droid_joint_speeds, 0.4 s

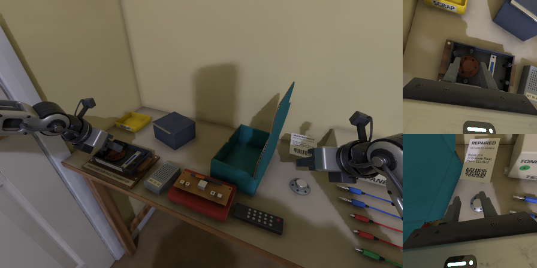R joints 41 17 -32 102 -146 84 17, 553 -63 99, 56 37 -75, 45 -89 -11, 42. L joints 25 103 -52 108 -99 28 21, 411 502 57, 57 2 -82, 4 -100 0, 42. Torso joints 336. Base. Head 26 36. Camera 119 38 445, 73 36 -59, 44 -90 0

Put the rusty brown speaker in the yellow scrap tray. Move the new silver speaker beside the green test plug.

[0.18, -0.06, -0.42, -0.28, -0.29, 0.19, 0.56, 0.62, 0.00, 0.00, 0.00, 0.00, 0.00, 0.00, 0.00, 0.62, -0.001, 0.000, 0.000, 0.000, 0.00, 0.00]
